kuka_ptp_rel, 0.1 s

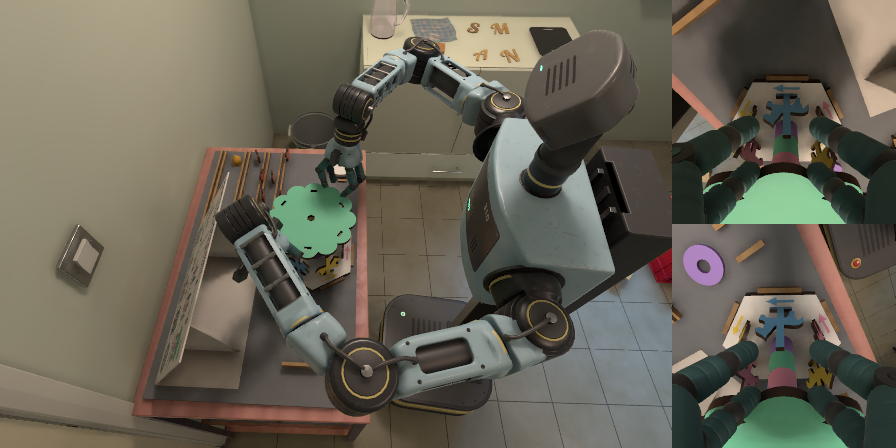R joints 84 54 -73 122 -87 87 93, 418 -128 202, 10 24 -97, -91 43 1, 34, tips 18 -25 131, 19 25 131, -19 25 130, -19 -25 131. L joints 96 30 -89 79 -72 89 25, 518 84 203, -11 -22 -97, 91 -42 -1, 33, tips 19 25 131, 19 -24 131, -19 -25 131, -19 25 131. Torso joints 733. Base. Camera 342 446 936, 8 -53 -84, -99 -14 0

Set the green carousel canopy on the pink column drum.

R: PTP_REL {A1 -0.10, A2 0.21, A3 0.00, A4 0.10, A5 -0.03, A6 -0.09, A7 -0.12}
R: GRIP(33.4)
L: PTP_REL {A1 -0.01, A2 -0.15, A3 -0.01, A4 -0.08, A5 -0.03, A6 -0.02, A7 0.07}
L: GRIP(33.2)
